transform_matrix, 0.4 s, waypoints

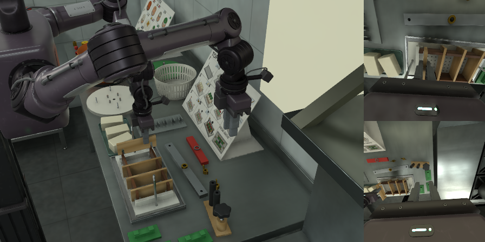R 526 -341 392, 0 1 -100, -1 -100 -1, 24. L 382 34 124, 0 0 -100, -1 -100 0, 7. Base. Camera 124 -1076 1008, 28 77 -58, 94 -35 -2
right matrix: 1.000 -0.008 -0.002 0.526 -0.008 -1.000 0.006 -0.341 -0.002 -0.006 -1.000 0.392; gripper: 0.024
left matrix: 1.000 -0.009 -0.003 0.382 -0.009 -1.000 -0.004 0.034 -0.003 0.004 -1.000 0.124; gripper: 0.007
base: 0.000 0.000 0.000

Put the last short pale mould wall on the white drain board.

left matrix: 1.000 -0.012 -0.003 0.382 -0.012 -1.000 -0.004 0.034 -0.003 0.004 -1.000 0.115; gripper: 0.000
